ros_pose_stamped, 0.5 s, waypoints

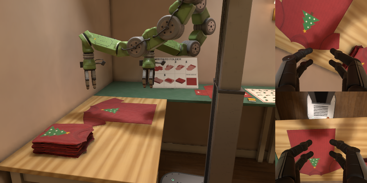R 293 23 204, 0 0 -100, -8 100 0, 46, tips 18 -31 147, 18 31 146, -18 31 146, -18 -30 146. L 611 108 199, 0 0 -100, -53 85 0, 46, tips 18 31 147, 18 -31 147, -18 -31 147, -18 31 147. Base. Camera 58 1087 467, 26 -93 -27, -96 -27 -1
right_pose: {position: {x: 0.2931, y: 0.0227, z: 0.2045}, orientation: {x: -0.042, y: 0.999, z: -0.002, w: 0.002}}
right_gripper: {position: 0.0458}
right_thumb: {thumb_x: 0.0184, thumb_y: -0.0310, thumb_z: 0.1465}
right_index: {index_x: 0.0184, index_y: 0.0307, index_z: 0.1465}
right_middle: {middle_x: -0.0184, middle_y: 0.0307, middle_z: 0.1465}
right_ring: {ring_x: -0.0184, ring_y: -0.0303, ring_z: 0.1463}
left_pose: {position: {x: 0.6107, y: 0.1084, z: 0.1990}, orientation: {x: 0.278, y: -0.961, z: -0.001, w: 0.002}}
left_gripper: {position: 0.0460}
left_thumb: {thumb_x: 0.0184, thumb_y: 0.0312, thumb_z: 0.1465}
left_index: {index_x: 0.0184, index_y: -0.0308, index_z: 0.1468}
left_middle: {middle_x: -0.0184, middle_y: -0.0308, middle_z: 0.1468}
left_ring: {ring_x: -0.0184, ring_y: 0.0308, ring_z: 0.1468}
base: {forward: 0.0000, left: 0.0000, turn_left: 0.000}

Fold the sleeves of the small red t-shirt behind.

right_pose: {position: {x: 0.2899, y: 0.0398, z: 0.1994}, orientation: {x: -0.049, y: 0.999, z: -0.001, w: 0.003}}
right_gripper: {position: 0.0456}
right_thumb: {thumb_x: 0.0184, thumb_y: -0.0306, thumb_z: 0.1468}
right_index: {index_x: 0.0184, index_y: 0.0307, index_z: 0.1464}
right_middle: {middle_x: -0.0184, middle_y: 0.0307, middle_z: 0.1464}
right_ring: {ring_x: -0.0184, ring_y: -0.0307, ring_z: 0.1464}
left_pose: {position: {x: 0.6560, y: 0.0767, z: 0.1991}, orientation: {x: 0.051, y: -0.999, z: -0.003, w: -0.002}}
left_gripper: {position: 0.0461}
left_thumb: {thumb_x: 0.0184, thumb_y: 0.0308, thumb_z: 0.1470}
left_index: {index_x: 0.0184, index_y: -0.0311, index_z: 0.1468}
left_middle: {middle_x: -0.0184, middle_y: -0.0311, middle_z: 0.1468}
left_ring: {ring_x: -0.0184, ring_y: 0.0311, ring_z: 0.1468}
base: {forward: 0.0001, left: 0.0001, turn_left: 0.000}
